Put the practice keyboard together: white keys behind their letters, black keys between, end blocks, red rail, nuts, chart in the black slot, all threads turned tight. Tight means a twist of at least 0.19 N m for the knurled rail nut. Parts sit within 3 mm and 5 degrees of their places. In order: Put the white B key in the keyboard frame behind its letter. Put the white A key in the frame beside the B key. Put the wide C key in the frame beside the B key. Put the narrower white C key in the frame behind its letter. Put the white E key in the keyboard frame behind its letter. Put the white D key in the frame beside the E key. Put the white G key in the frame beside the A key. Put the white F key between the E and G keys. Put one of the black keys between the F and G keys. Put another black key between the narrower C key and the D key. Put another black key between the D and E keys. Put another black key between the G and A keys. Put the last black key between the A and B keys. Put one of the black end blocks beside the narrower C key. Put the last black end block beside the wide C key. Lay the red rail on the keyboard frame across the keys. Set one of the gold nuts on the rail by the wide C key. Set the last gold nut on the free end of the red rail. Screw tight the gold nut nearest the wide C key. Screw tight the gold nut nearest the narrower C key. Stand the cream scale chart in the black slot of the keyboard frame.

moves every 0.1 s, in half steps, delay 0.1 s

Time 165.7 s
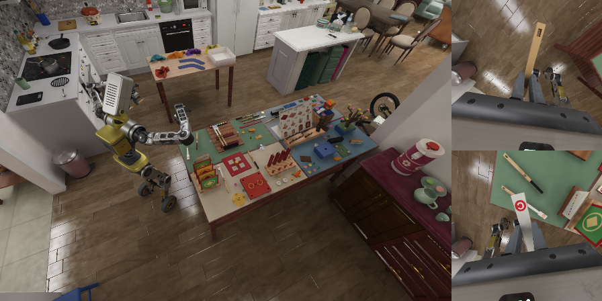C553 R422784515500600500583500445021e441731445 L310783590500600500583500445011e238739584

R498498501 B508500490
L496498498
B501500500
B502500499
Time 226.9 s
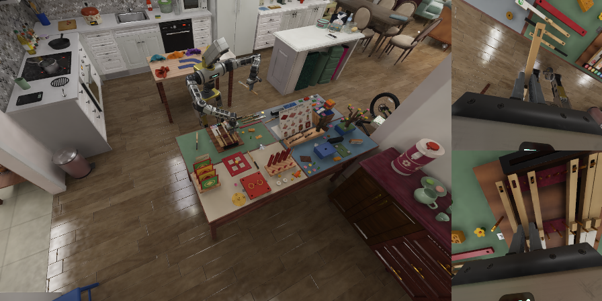C553 R523838550500600500409500459011e454763561 L570783648500600500422500437011e585739718

R500510500
R500510500
R500510500
R500510500
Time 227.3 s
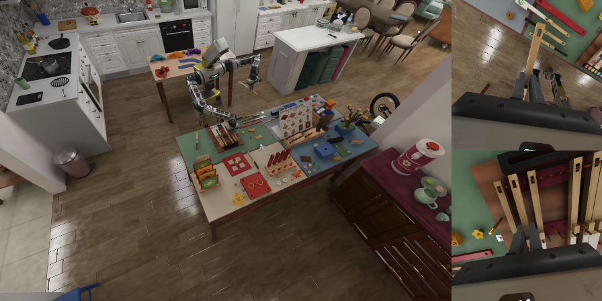C553 R523840550500600500409500459011e455764562 L570783648500600500422500437011e585739718

R500508500
R500508500
R500510500
R500508500
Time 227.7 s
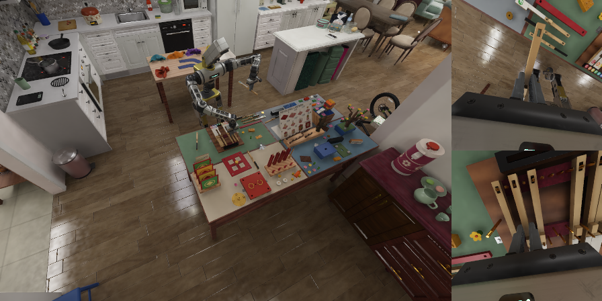C553 R522842550500600500409500459011e455765562 L570783648500600500422500437011e585739718

R500506500
hold
R500500500500500500510
R500500500500500500506
